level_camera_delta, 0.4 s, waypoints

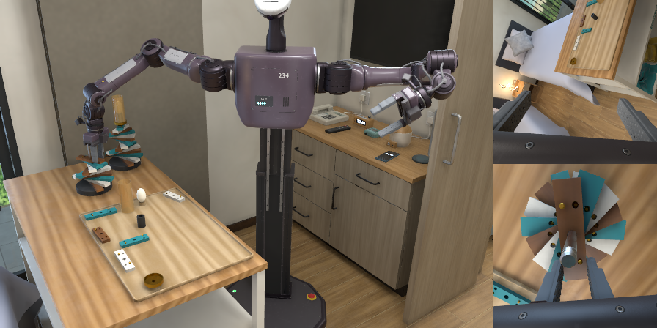R -623 797 1842, -6 100 2, 35 0 94, 29. L 395 478 1362, -86 50 -10, 39 77 51, 110. Base. Camera 951, 0 41 91, 100 0 0

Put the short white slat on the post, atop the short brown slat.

R501501499500500500515 L499500500500500500500 B500500500
